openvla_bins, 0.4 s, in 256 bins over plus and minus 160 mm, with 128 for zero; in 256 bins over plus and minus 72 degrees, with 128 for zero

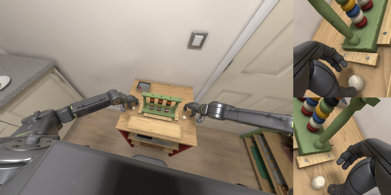R 270 100 637, 0 58 81, -42 -74 53, 36, tips 13 15 105, 20 64 105, 6 64 106, -8 34 56, -18 33 50. L -96 61 714, 0 58 81, -79 50 -36, 37, tips 13 -15 104, 20 -64 105, 5 -64 105, -8 -34 56, -18 -33 50. Base. Head 12 54. Camera 1465, 0 -58 -81

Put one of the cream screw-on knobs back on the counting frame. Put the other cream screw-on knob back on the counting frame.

129 139 143 128 126 125 114 128 128 128 128 128 128 128 128 128 128 128 128 128 128 128 128 128 128 128 128 128 116 128 128 128 128 128 128 128 128 128 128 128 128 128 128 128 128 128 128 128 128
